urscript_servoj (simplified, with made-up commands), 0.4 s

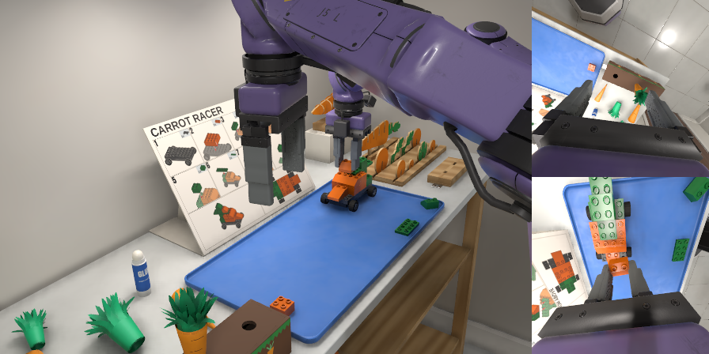R joints 120 54 61 103 -45 -98 -8, 506 -256 128, 1 0 -100, -99 15 -1, 31. L joints 156 54 48 99 -9 -126 79, 444 301 329, 0 0 -100, 0 100 0, 94. Torso joints 657. Camera 217 820 574, 39 -83 -40, -91 -41 -5
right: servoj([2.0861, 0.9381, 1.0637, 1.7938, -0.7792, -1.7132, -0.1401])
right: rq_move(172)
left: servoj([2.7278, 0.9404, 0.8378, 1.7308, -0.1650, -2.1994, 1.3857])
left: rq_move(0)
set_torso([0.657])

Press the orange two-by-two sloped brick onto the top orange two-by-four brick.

right: servoj([2.1409, 1.0397, 1.0120, 1.7464, -0.7579, -1.7774, -0.1566])
right: rq_move(254)
left: servoj([2.7280, 0.9403, 0.8376, 1.7298, -0.1649, -2.2002, 1.3853])
